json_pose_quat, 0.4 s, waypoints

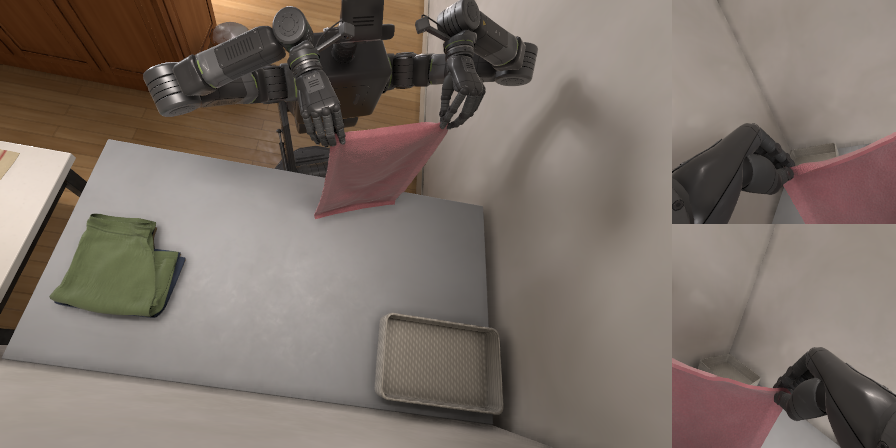R 418 -130 464, 49 25 -83, 87 -7 49, 0, tips 15 41 124, 22 52 126, 2 49 124, -13 47 122, -27 49 109. L 417 129 464, 50 -25 -83, -87 -7 -50, 0, tips 15 -41 124, 22 -51 126, 3 -51 126, -12 -47 122, -28 -49 109. Base. Camera 813 -310 1039, -33 20 -92, 25 96 12
{"right": {"position": [0.418, -0.130, 0.464], "rotation": [0.087, 0.679, 0.675, 0.275], "gripper": 0.000, "thumb": [0.015, 0.041, 0.124], "index": [0.022, 0.052, 0.126], "middle": [0.002, 0.049, 0.124], "ring": [-0.013, 0.047, 0.122], "little": [-0.027, 0.049, 0.109]}, "left": {"position": [0.417, 0.129, 0.464], "rotation": [0.090, -0.677, 0.676, -0.276], "gripper": 0.000, "thumb": [0.015, -0.041, 0.124], "index": [0.022, -0.051, 0.126], "middle": [0.003, -0.051, 0.126], "ring": [-0.012, -0.047, 0.122], "little": [-0.028, -0.049, 0.109]}, "base": [0.000, 0.000, 0.000]}

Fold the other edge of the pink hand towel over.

{"right": {"position": [0.459, -0.130, 0.459], "rotation": [0.075, 0.679, 0.680, 0.265], "thumb": [0.021, 0.078, 0.102], "index": [0.018, 0.026, 0.113], "middle": [0.005, 0.040, 0.119], "little": [-0.028, 0.049, 0.109]}, "left": {"position": [0.458, 0.128, 0.459], "rotation": [0.078, -0.680, 0.678, -0.267], "thumb": [0.021, -0.080, 0.101], "index": [0.018, -0.026, 0.113], "middle": [0.005, -0.040, 0.120]}}
